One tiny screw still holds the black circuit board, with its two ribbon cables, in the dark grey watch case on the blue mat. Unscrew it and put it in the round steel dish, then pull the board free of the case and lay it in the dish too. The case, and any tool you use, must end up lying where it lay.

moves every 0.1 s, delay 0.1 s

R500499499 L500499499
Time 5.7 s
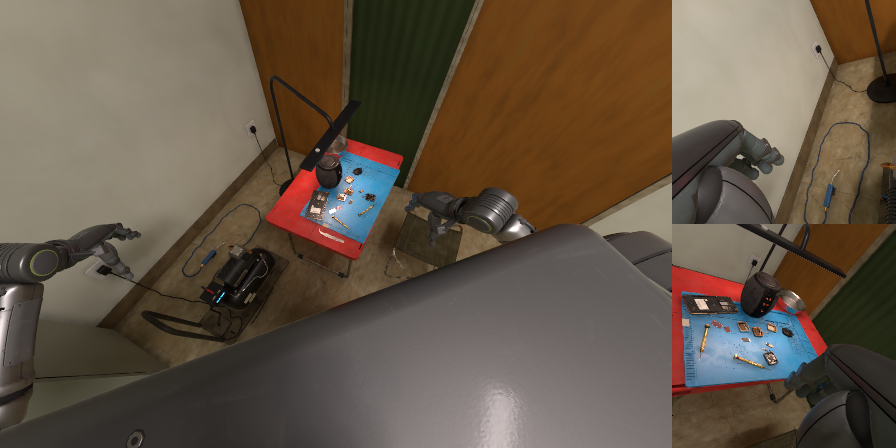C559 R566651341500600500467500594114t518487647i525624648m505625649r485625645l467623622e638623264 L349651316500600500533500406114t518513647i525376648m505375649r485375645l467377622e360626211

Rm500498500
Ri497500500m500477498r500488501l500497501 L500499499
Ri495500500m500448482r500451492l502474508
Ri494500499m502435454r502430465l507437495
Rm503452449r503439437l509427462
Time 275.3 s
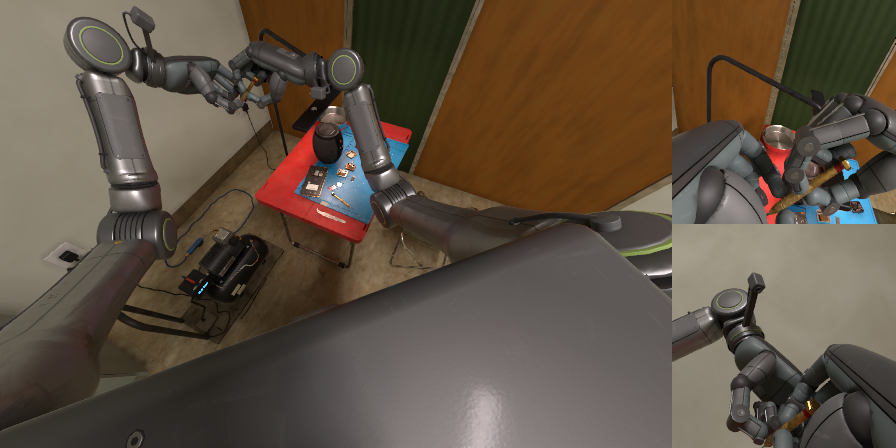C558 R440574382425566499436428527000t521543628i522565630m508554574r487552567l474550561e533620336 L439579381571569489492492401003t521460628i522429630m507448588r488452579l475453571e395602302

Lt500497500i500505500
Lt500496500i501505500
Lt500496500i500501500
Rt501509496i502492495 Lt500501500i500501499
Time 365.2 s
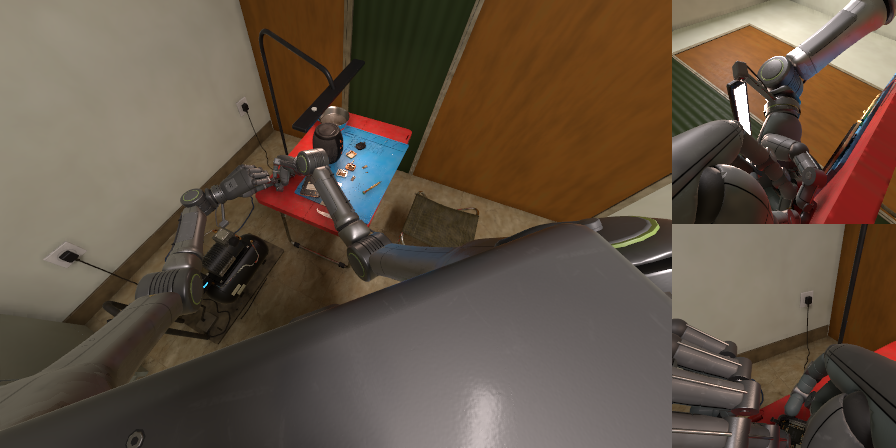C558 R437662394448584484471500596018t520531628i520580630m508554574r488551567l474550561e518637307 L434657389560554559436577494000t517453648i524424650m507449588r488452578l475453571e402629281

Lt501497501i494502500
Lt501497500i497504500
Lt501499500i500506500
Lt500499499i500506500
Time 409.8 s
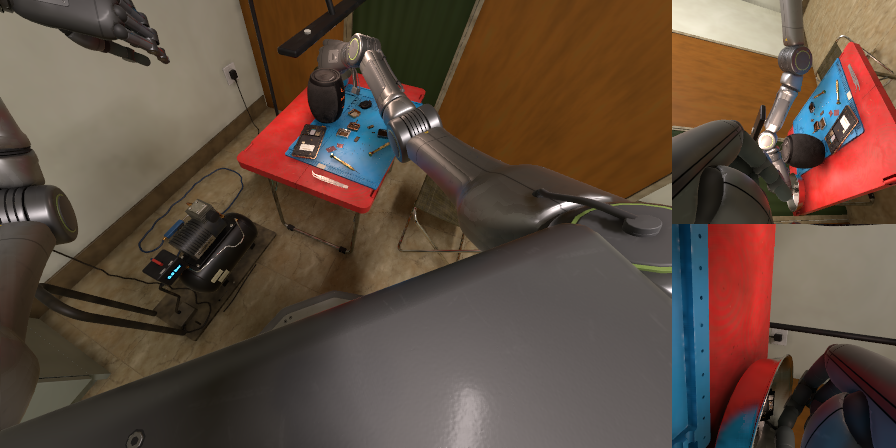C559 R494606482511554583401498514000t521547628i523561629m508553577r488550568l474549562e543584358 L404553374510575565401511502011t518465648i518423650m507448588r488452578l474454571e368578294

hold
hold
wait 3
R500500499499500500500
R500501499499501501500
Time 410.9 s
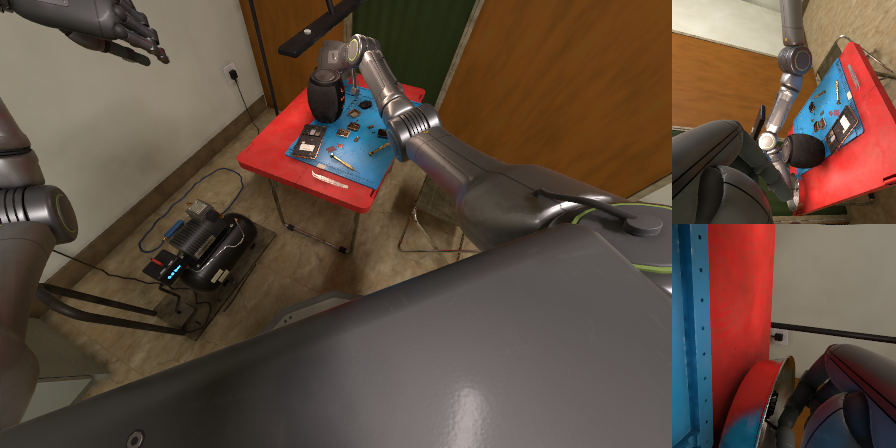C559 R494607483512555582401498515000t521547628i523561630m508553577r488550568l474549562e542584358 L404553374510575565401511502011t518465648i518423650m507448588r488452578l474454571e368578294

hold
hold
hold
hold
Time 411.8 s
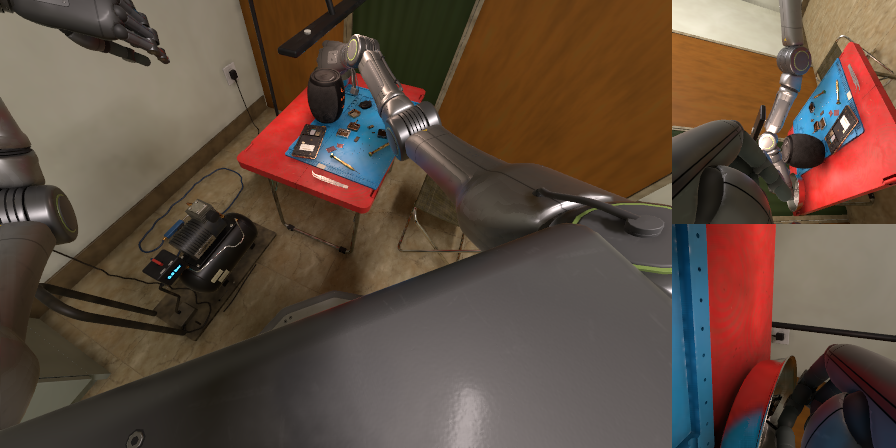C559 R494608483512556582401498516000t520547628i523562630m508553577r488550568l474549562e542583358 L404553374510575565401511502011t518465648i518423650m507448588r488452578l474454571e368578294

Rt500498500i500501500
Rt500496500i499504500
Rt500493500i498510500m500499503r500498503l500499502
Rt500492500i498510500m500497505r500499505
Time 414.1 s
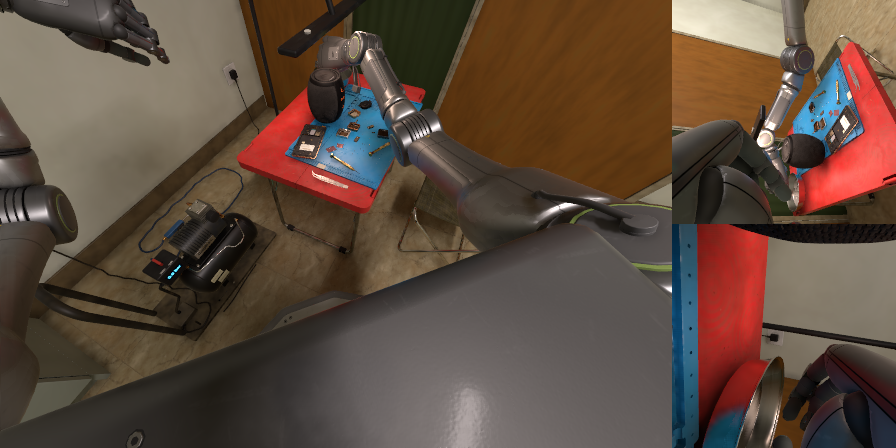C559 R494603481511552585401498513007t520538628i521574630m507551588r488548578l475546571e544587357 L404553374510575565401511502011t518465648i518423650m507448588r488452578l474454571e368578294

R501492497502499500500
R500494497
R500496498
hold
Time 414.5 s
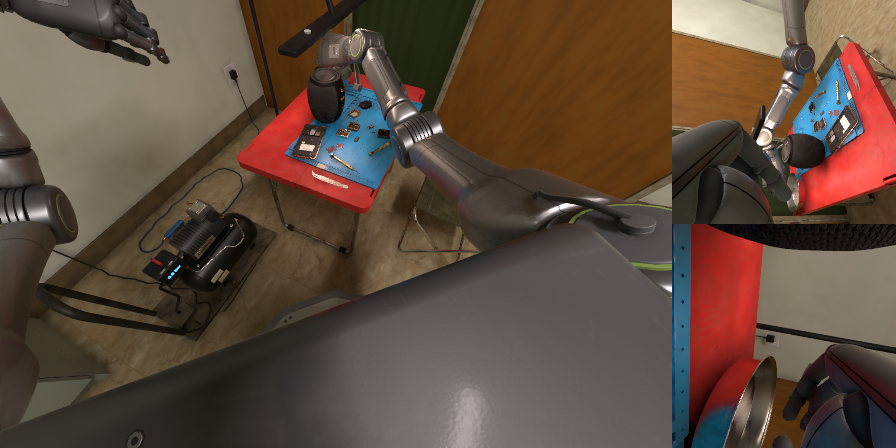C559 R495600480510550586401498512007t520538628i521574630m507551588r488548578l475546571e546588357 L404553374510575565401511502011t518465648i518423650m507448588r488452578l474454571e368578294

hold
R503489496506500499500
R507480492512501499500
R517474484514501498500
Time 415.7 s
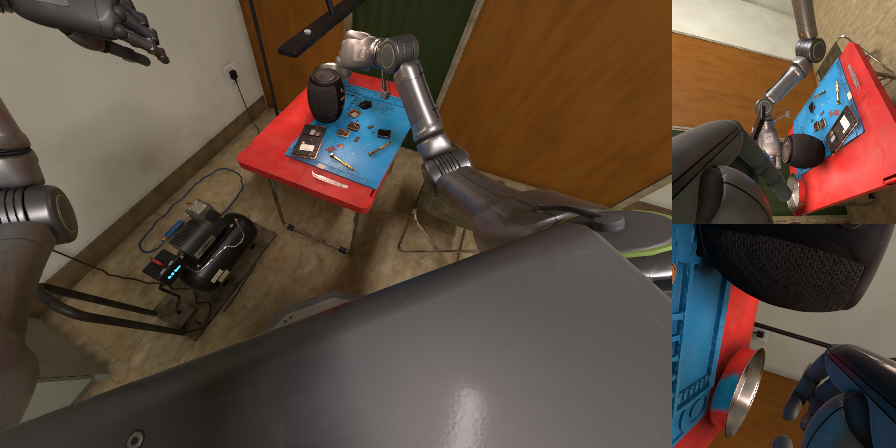C559 R514590460509540591401498510007t520538628i521574630m507551588r488548578l475546571e568606347 L404553374510575565401511502011t518465648i518423650m507448588r488452578l474454571e368578294

R533497460489495501500
R528498465490495500500
R522498472492496500500
R514498482494497500500
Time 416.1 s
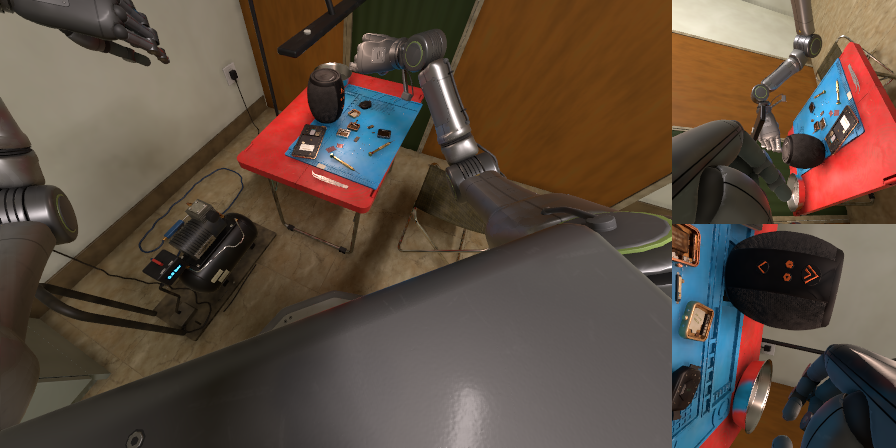C559 R524590448504549587400498505007t520538628i521574630m507551588r488548578l475546571e583606344 L404553374510575565401511502011t518465648i518423650m507448588r488452578l474454571e368578294

hold
R503499496
hold
hold
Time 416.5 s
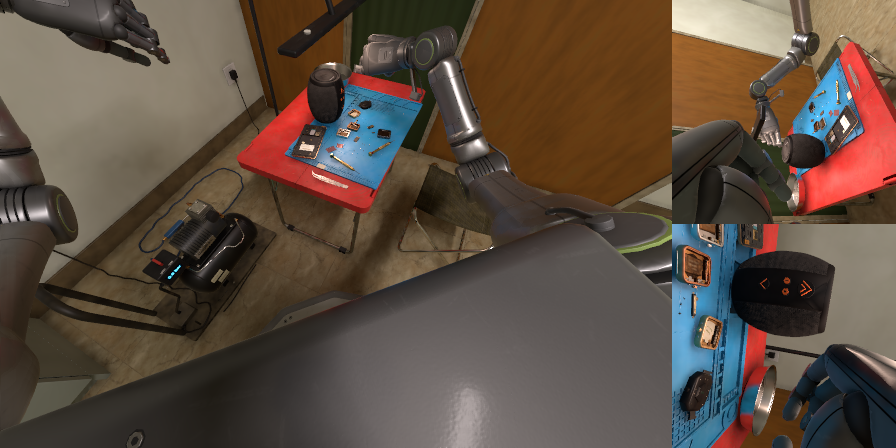C559 R526590445502553585400498504007t520538628i521574630m507551588r488548578l475546571e589605343 L404553374510575565401511502011t518465648i518423650m507448588r488452578l474454571e368578294

hold
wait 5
R502493497495501501500
R504487494489503502500
R506481491482505503500
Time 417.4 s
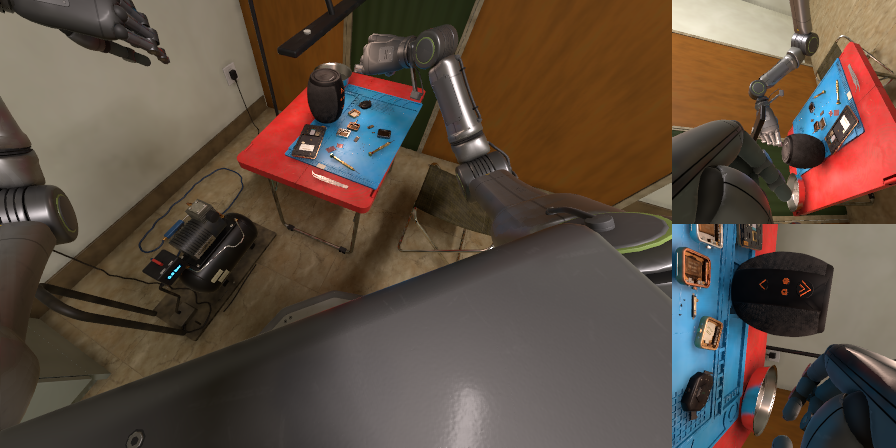C559 R527589444502556583400498504007t520538628i521574630m507551588r488548578l475546571e589603344 L404553374510575565401511502011t518465648i518423650m507448588r488452578l474454571e368578294

R507478489478506503500
R508476489475506504500
R509475488474506504500
R509475488474506504500
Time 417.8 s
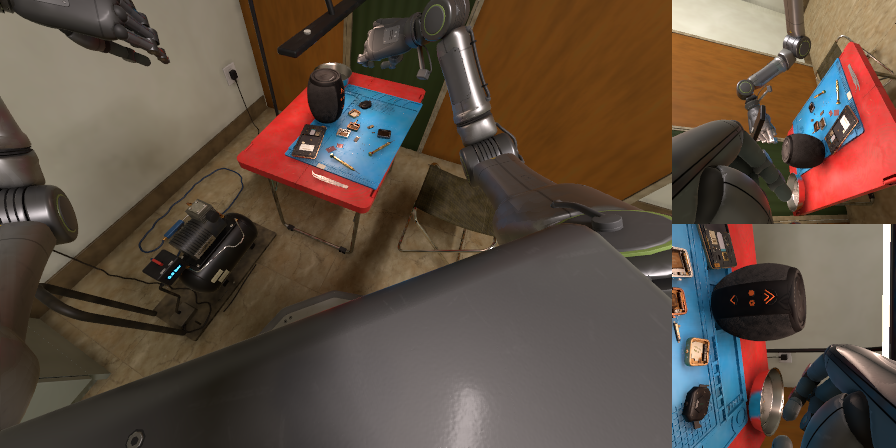C559 R529584441505575566401496511007t520538628i521574630m507551588r488548578l475546571e589593350 L404553374510575565401511502011t518465648i518423650m507448588r488452578l474454571e368578294

R509476488474506504500
R510476488474506504500
R509477488475506504500
R509477489476506504500
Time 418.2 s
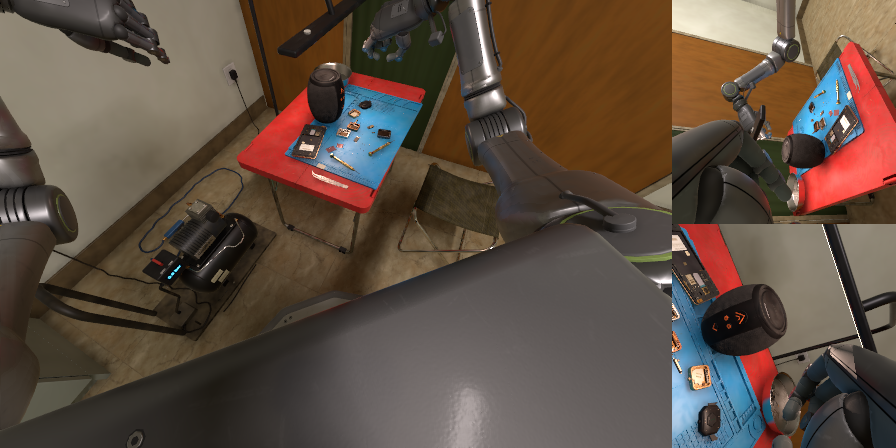C559 R532578436504590543402496519007t520538628i521574630m507551588r488548578l475546571e587581355 L404553374510575565401511502011t518465648i518423650m507448588r488452578l474454571e368578294

R509479490477506503500
R507481491480505503500
R506485493484504502500
R504490495490502501500
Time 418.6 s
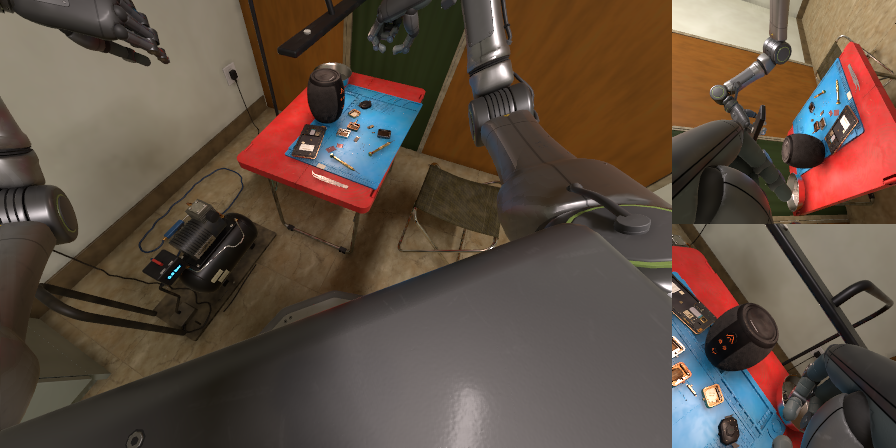C559 R535572432503598522403497525007t520538628i521574630m507551588r488548578l475546571e585572359 L404553374510575565401511502011t518465648i518423650m507448588r488452578l474454571e368578294

R502494497
hold
hold
hold
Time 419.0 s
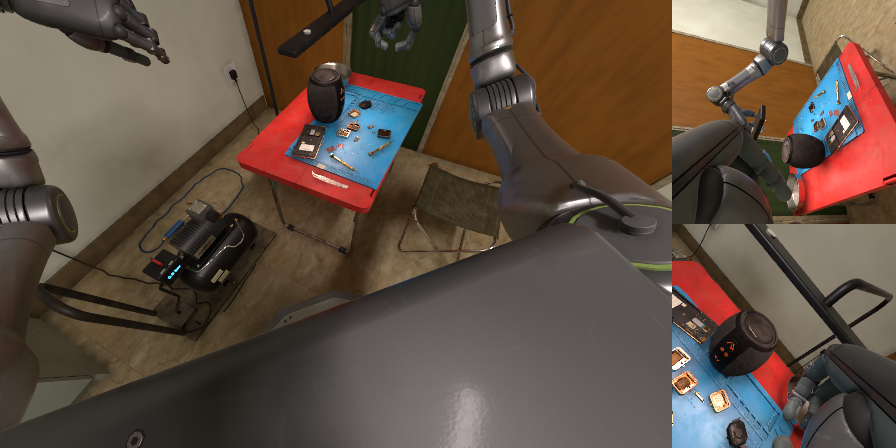C559 R535571432503598517403498526007t520538628i521574630m507551588r488548578l475546571e584570360 L404553374510575565401511502011t518465648i518423650m507448588r488452578l474454571e368578294

R502494503503504501500t500496500i499503499
R505490508506508502500t500493501i499507500
R507485512508512503500t500490501i499510500
R508484514509514503500t499489501i499511500
R507485512508513503500t498489504i498511504
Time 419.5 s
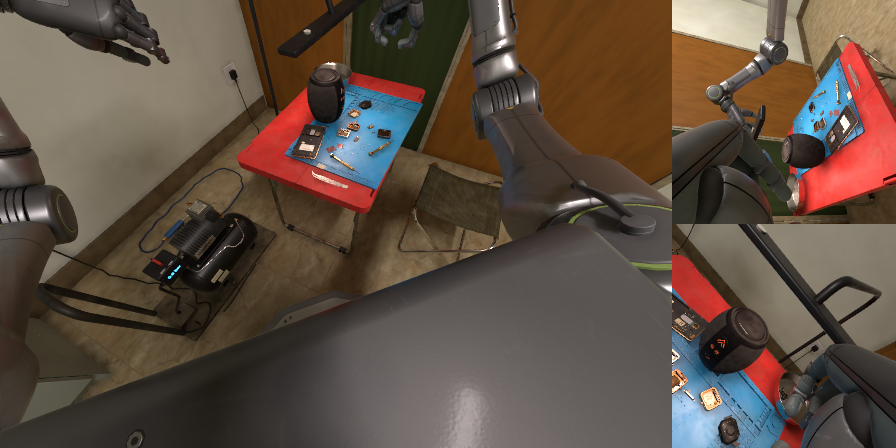C559 R536569434503598521405496532017t520532628i520580630m507552588r488548578l475546571e586570359 L404553374510575565401511502011t518465648i518423650m507448588r488452578l474454571e368578294

R506487510507511502500t497489508i498510508
R503491506505507502500t496493508
R502494503
hold
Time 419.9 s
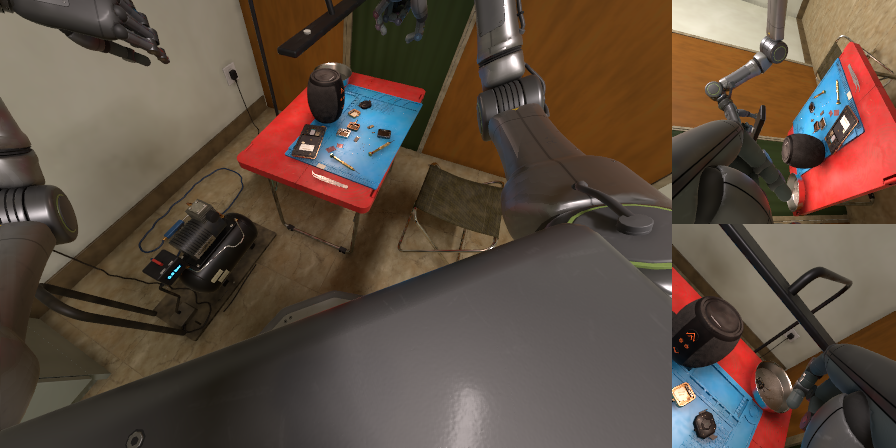C559 R538565438503596528410490543036t517519636i518594637m507552588r488548578l475546571e588570358 L404553374510575565401511502011t518465648i518423650m507448588r488452578l474454571e368578294

hold
Rt502500500
hold
hold
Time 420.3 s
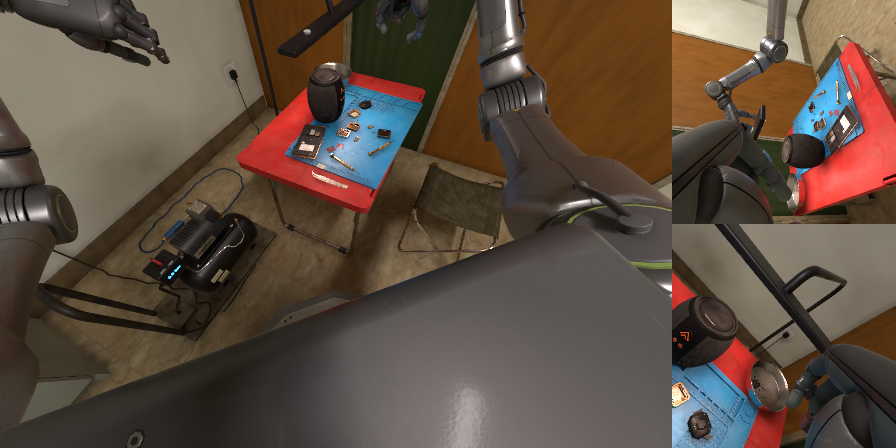C559 R539565438503596529411489544037t517518637i518594638m507552588r488548578l475546571e588570358 L404553374510575565401511502011t518465648i518423650m507448588r488452578l474454571e368578294

hold
hold
hold
hold
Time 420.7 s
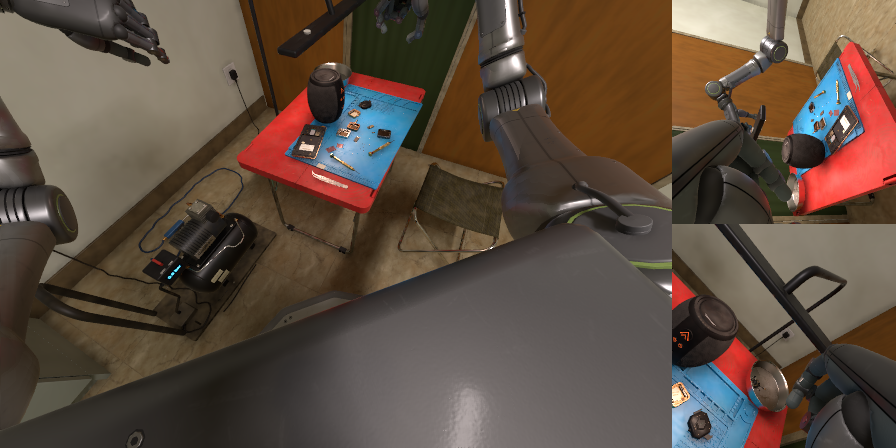C559 R539565438503596529411489544037t517518637i518594638m507552588r488548578l475546571e588570358 L404553374510575565401511502011t518465648i518423650m507448588r488452578l474454571e368578294

hold
hold
hold
hold
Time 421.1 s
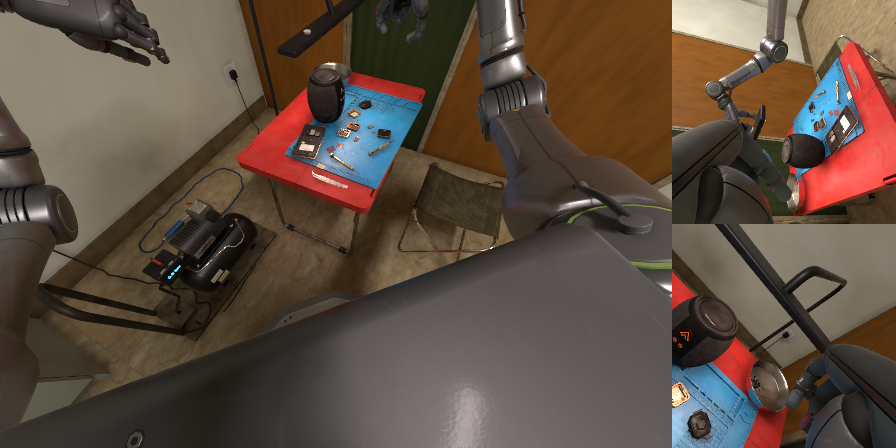C559 R539565438503596529411489544037t517518637i518594638m507552588r488548578l475546571e588570358 L404553374510575565401511502011t518465648i518423650m507448588r488452578l474454571e368578294

done
